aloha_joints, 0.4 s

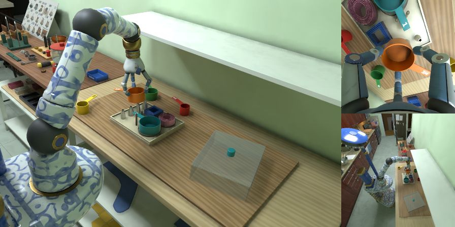R joints -8 30 19 86 -16 69 -90, 532 155 1006, 1 -10 -99, -51 85 -10, 73, tips 0 -44 147, 39 22 146, -39 22 147. Torso joints 516. Base. Camera -216 -694 1585, 65 55 -52, 68 -73 6
[-0.133, 0.515, 0.335, 1.495, -0.282, 1.203, -1.572, 0.52, 0.000, -0.044, 0.147, 0.039, 0.022, 0.146, -0.039, 0.022, 0.147, 0.516, 0.000, 0.000, 0.000]

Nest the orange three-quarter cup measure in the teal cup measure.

[0.022, 0.364, 0.275, 1.684, -0.166, 1.123, -1.495, 0.41, 0.000, -0.037, 0.146, 0.028, 0.017, 0.145, -0.028, 0.016, 0.145, 0.516, 0.000, 0.000, 0.000]
